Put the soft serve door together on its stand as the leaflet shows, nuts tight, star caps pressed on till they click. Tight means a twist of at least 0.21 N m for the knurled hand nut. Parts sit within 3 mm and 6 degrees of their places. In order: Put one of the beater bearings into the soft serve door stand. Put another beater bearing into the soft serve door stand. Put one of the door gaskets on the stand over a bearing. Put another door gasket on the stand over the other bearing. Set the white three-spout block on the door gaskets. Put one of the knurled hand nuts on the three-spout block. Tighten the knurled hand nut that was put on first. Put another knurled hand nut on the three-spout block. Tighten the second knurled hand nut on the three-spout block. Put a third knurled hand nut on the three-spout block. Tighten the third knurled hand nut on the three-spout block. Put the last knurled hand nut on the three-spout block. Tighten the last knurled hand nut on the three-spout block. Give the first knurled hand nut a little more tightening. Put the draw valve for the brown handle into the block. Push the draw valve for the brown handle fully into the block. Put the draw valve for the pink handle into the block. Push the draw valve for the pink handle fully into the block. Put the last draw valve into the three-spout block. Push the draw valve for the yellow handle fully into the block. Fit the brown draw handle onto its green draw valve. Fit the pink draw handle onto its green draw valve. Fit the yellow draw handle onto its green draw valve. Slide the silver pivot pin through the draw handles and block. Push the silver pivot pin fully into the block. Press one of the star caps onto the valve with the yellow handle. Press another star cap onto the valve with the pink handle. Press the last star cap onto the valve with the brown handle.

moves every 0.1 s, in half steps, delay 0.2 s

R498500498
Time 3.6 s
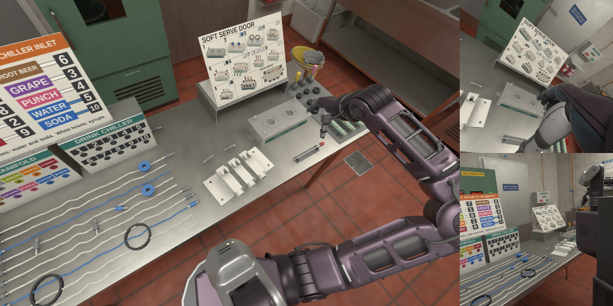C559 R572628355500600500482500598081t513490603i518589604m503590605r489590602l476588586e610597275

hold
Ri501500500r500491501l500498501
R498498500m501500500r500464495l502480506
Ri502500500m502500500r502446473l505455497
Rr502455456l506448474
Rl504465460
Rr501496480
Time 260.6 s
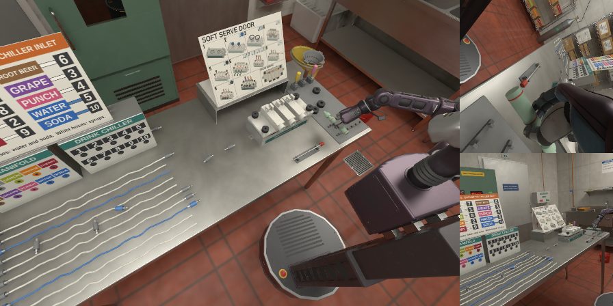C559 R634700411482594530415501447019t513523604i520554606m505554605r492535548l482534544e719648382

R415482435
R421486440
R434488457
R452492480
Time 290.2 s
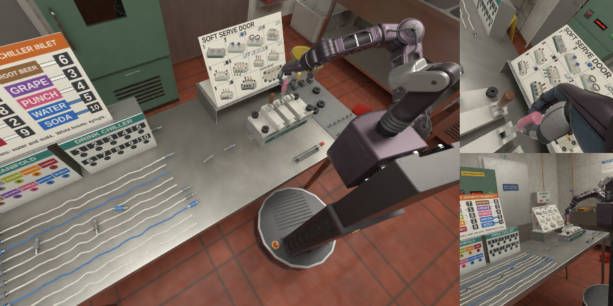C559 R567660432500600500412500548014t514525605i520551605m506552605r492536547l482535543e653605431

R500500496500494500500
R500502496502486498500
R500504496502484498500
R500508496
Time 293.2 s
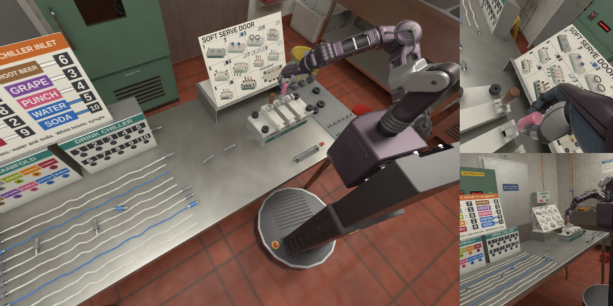C559 R567663432501600501411500545014t513525605i520551605m506552605r492536547l482535543e653607432

R500512498
R500510498
R498510498
R498510498
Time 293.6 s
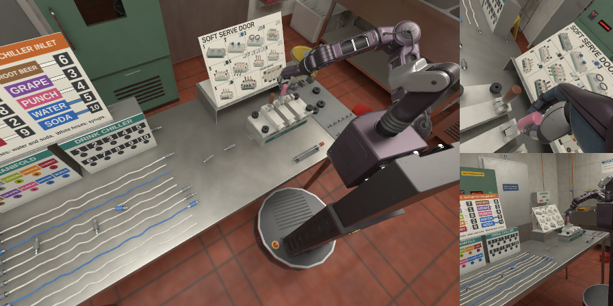C559 R567665432501600501411500545014t513525605i520551605m506552605r492536547l482535543e653608433

R498512496
R500510496
R500510498
R500510498
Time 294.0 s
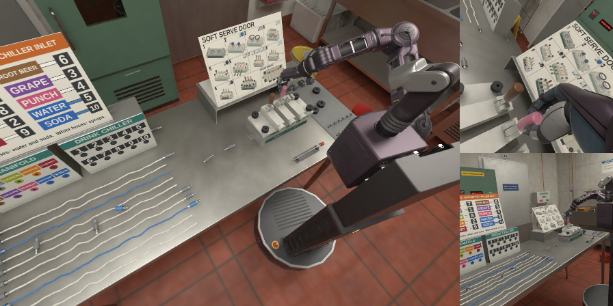C559 R567668432501600501411500545014t513525605i520551605m506552605r492536547l482535543e653609433

R498510498
R498506498
hold
hold
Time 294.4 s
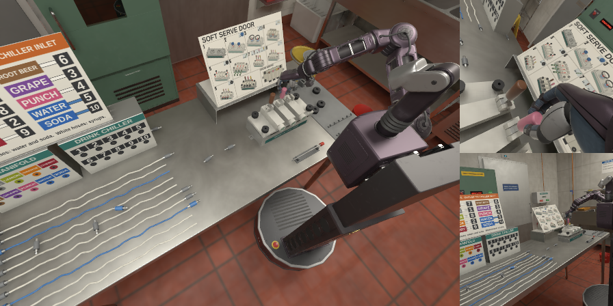C559 R567670432501600501411500545014t513525605i520551605m506552605r492536547l482535543e652610434

R500500498t501515495i499494498m499493497
Rt500505499i500498499m500498499
Rt500499500i500501500m500501500
Rt500497500i500503500m500503500
Rt500495500i500505500m500505500
Rt500490500i500512500m500511500r500499503l500499503
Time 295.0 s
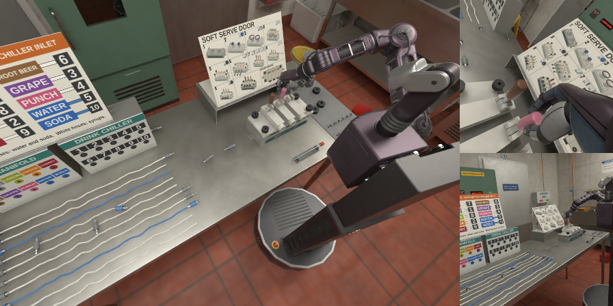C559 R567670432501600501411500545017t513523605i521552605m506553606r492536547l482535543e652610434

Rt499493500i499509500m500509500
Rt499496500m500505500r500498506l501498505
Ri499501500r500499503l500500503
Rt500501500l500500503
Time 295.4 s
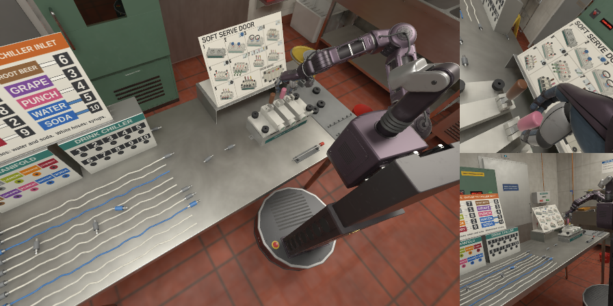C559 R567670432501600501411500545035t513515605i520563605m506563606r492535549l481534545e652610434

R500496498r500500502
R500480498
R500462500l501500501
R507444515r500500502e519474488
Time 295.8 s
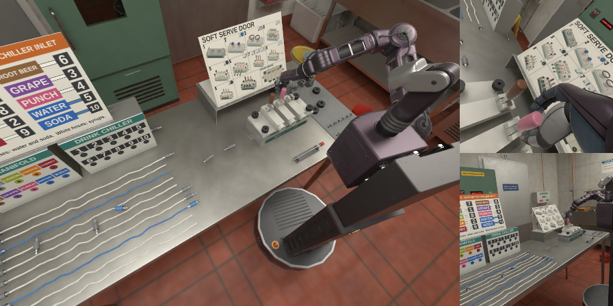C559 R567670432501600501411500545035t513516605i520563605m506563606r492534553l481534548e652610434

R519442535
R535472559500502500500
R546510579l500499501
R549534590
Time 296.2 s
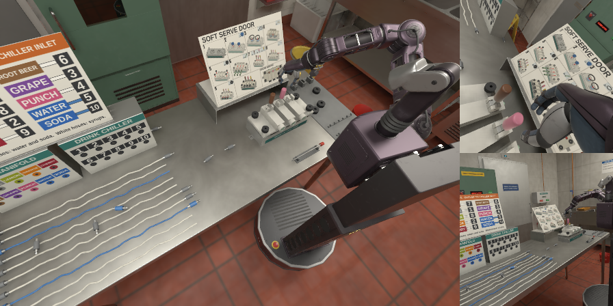C559 R570660437501600502411500545035t513516605i520563605m506563606r492534555l482534549e656606432

R550540592
R549542588500502500500
R549542586e537542511
R549540586e531542510
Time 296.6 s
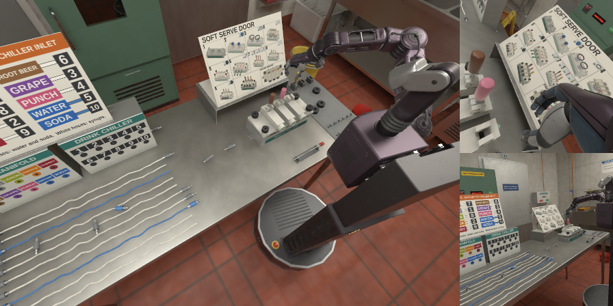C559 R580666455501600501411500546035t513516605i520563605m506563606r492534555l482533550e666614436

R547540589e525542508
R549540588500502502500e523544508
R549540586
R547538581
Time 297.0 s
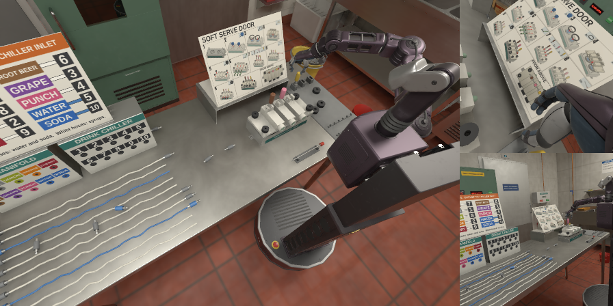C559 R590674473501600500411500547035t513516605i520563605m506563606r492534555l482533550e672623438

R540538571
R524534548
R512532523
R502518504
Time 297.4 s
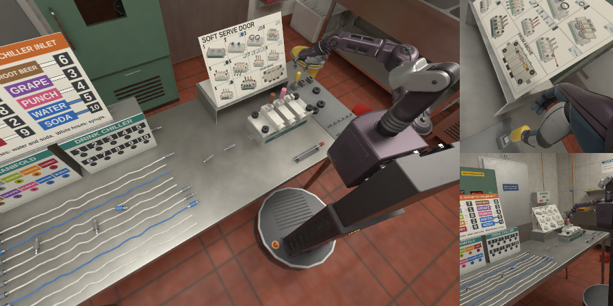C559 R599682489500600500412500547035t513516605i520563605m506563606r492534555l482533550e674632440

hold
hold
R500510496
R500524496
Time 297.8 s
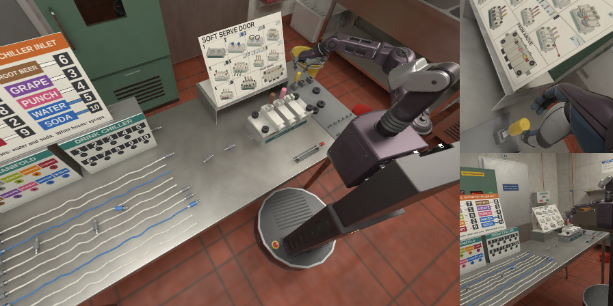C559 R600686491500600501412499547035t513516605i520563605m506563606r492534555l482533550e674635440

R500532496498502498500
R500534496
R500530496500500500500
R500524496
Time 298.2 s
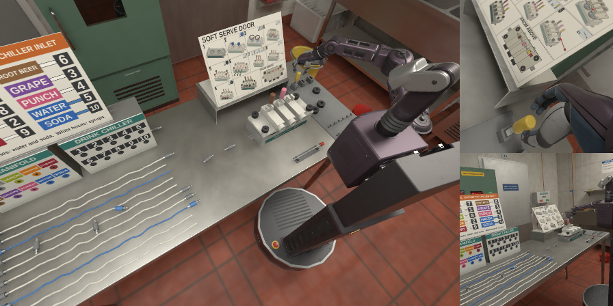C559 R600691490500600500412500548035t513516605i520563605m506563606r492534555l482533550e674637441

hold
hold
R498498498
Rt500506500i500495500m500494500
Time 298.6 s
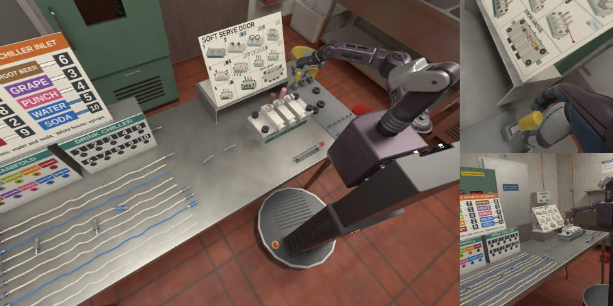C559 R600695490500600500412500548035t513516605i520563605m506563606r492534555l482533550e674640441

hold
Rt500506500i500494500m500494500
Rt500505500i500494500m500494500
Rt500505500i500494500m500494500
Rt500505500i500494500m500494500
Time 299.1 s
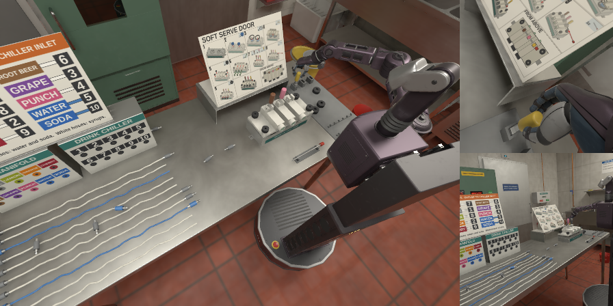C559 R600695490500600500412500548023t513522605i520557605m506557606r492534555l482533550e674640441

Rt500501500i500494500m500499500
Rt500503499i500498500m500498499
Rt500511497i499497499m499495498r500500499l500500499
Rt501518494i499494497m499492496r500500497l501500498
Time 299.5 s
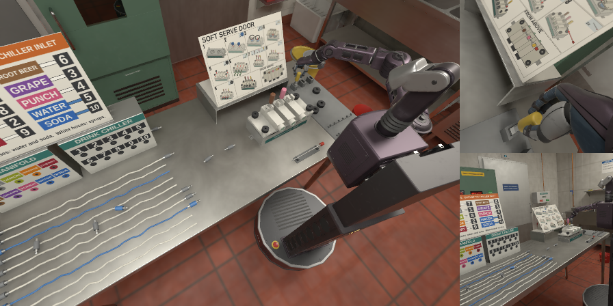C559 R600695490500600500412500548017t513523605i520552606m506554606r492534555l482533550e674640441

Rt502518494i499493497m499491496
Ri499492497m500490496l501500498
Rr500500498l501500498
Rt501517494i498491497r500500498
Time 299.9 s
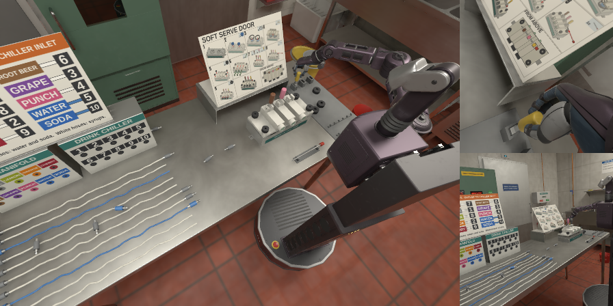C559 R600695490500600500412500548014t513526604i520552605m505553606r492534553l483533548e674640441

Rr500500498l500500498
Rt501518494r500500498l500500498
Rr500500498
R500496498t501519494m499490496r500500498l500501498
R500480498r500501498e502484498
R498460498
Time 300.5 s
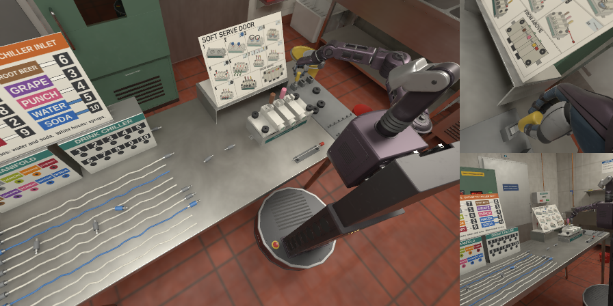C559 R600695490500600500412500548015t513525604i520552605m505553606r492534550l482533545e674640441

R498432496
R496412496
R493398491
R483400483m500489496r499501499l500501499e489446493
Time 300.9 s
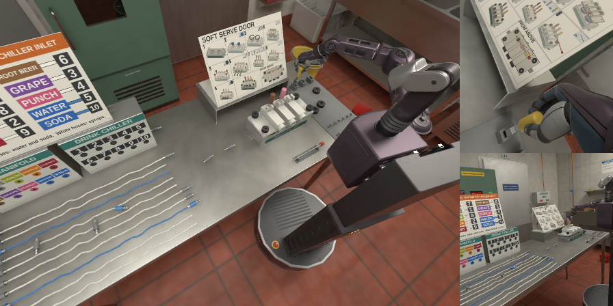C559 R600685490500600500412500548014t513526605i520552605m505553606r492534548l482534544e674636440

R459420463
R437444445
R430464427
R433472417
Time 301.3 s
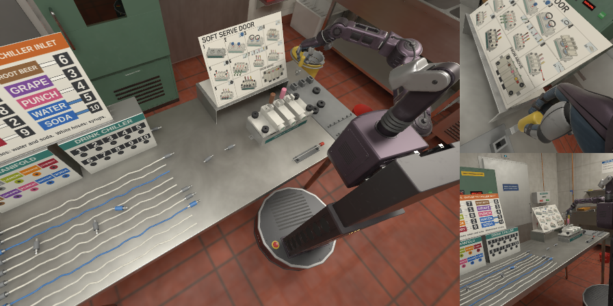C559 R595668486500600500412500548014t513526605i520552605m505553606r491535547l482535543e672626439

R448478404e487458487
R466482398e497456484
R479484393e505456482
R485484391
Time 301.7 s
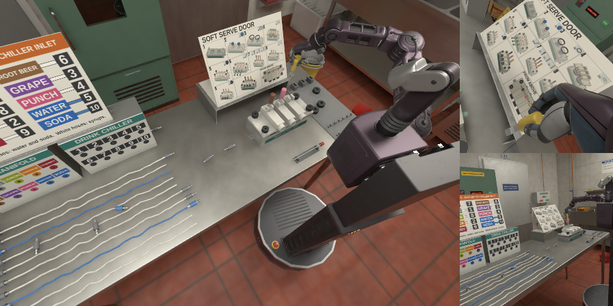C559 R583663469500600500412500548014t513526605i520552605m505553606r491535547l482535543e667618437

R490486396
R491488406
R493494432
R495502458
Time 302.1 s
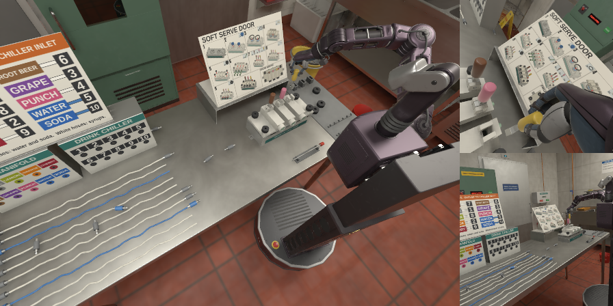C559 R581660448500600501412500548014t513526605i520552605m505553606r491535547l482535543e668610434

R496504478
hold
hold
Rt500519494r500501500
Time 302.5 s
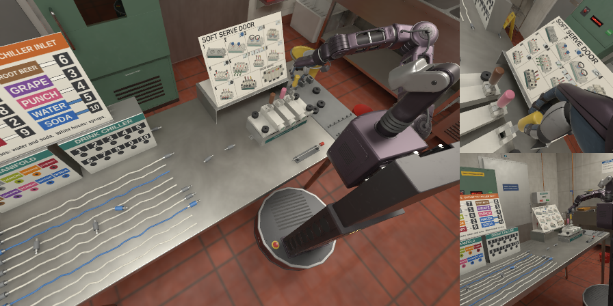C559 R580660441500600500412500548014t513526605i520552605m505553606r491535547l482535543e668607432

hold
hold
R498500496500498498500
R500502494502494496500
R500504494502492496500
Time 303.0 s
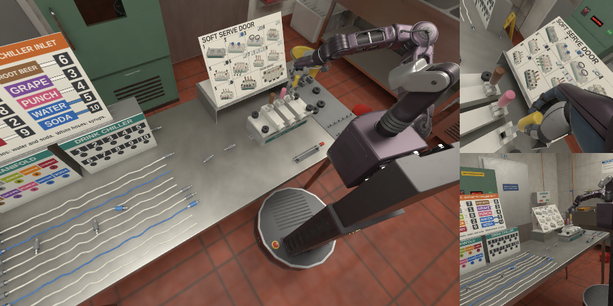C559 R580660440500600500412500548014t512526605i520552605m505553606r491536547l482535543e667607432

R500508496
R498510498
R498512498
R498512496e496498500
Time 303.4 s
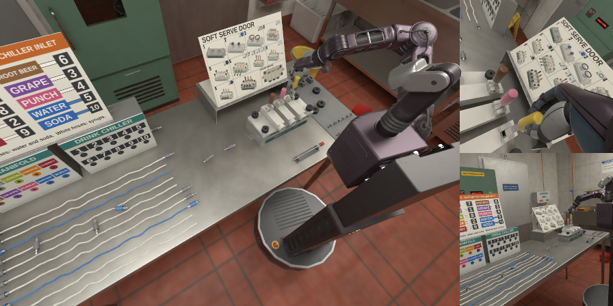C559 R580661440502600500410502544014t512526605i520552605m505553606r491536547l482535543e667608433

R498512496
R498512498
R498512498
R498500498
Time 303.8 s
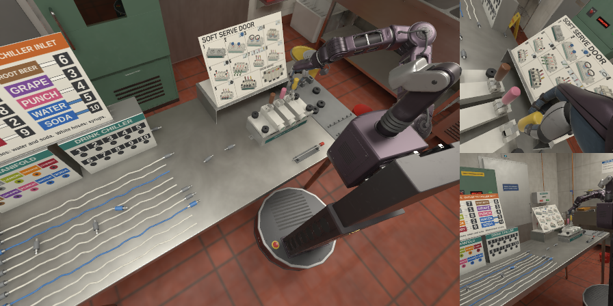C559 R580664440502600500410502544014t512526605i520552605m505553606r491536547l482535543e667608433

R498498498
hold
hold
hold
